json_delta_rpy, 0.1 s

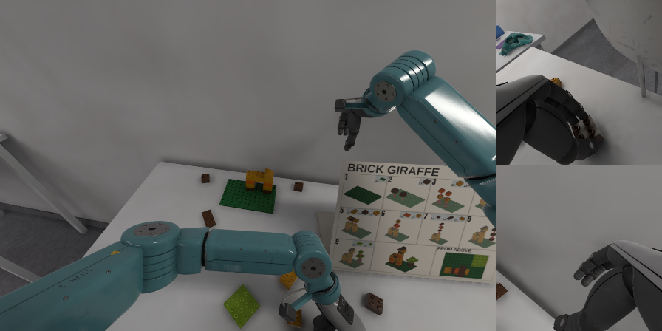R 616 -248 266, 2 -3 -100, 99 -13 3, 56, tips 15 11 124, 21 82 126, 4 82 125. L 213 -166 21, -21 11 -97, 46 89 0, 25, tips 15 -26 124, 21 -66 125, 4 -66 126. Base. Head 2 42. Camera 150 3 574, 74 3 -67, 4 -100 0

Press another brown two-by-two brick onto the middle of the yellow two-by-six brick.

{"left": {"grip": 0.11}}
